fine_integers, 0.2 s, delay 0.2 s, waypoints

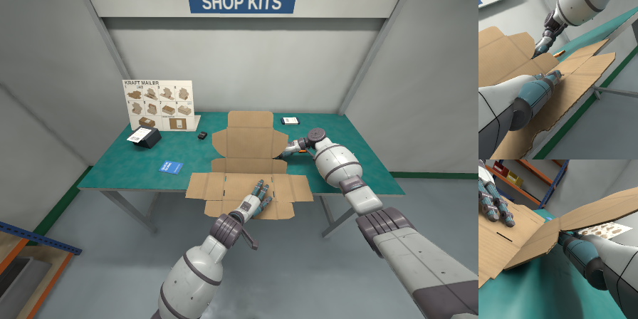R 778 -188 785, 4 38 -93, 8 92 38, 35, tips 72 128 92, 38 177 119, 6 190 126. L 510 -68 745, 27 -18 -95, -84 44 -32, 38, tips 72 -128 92, 38 -179 118, 6 -193 122. Base. Head 0 48. Camera 187 0 1454, 67 0 -74, 0 -100 0
77764,-18822,78452,1343,30530,5998,3498,7202,12810,9164,3787,17724,11949,599,18973,12563,51005,-6799,74492,-15341,25416,-4503,3771,7249,-12778,9168,3768,-17881,11783,589,-19298,12158,0,0,0,-5,8359

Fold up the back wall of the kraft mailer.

73764,-18821,79452,1326,30566,6040,3454,7293,12840,9169,3766,17692,11965,580,18925,12596,50805,-6799,72692,-15349,25515,-4353,2554,7149,-12879,9167,3724,-17574,12090,650,-18973,12483,58,0,3,-5,8336
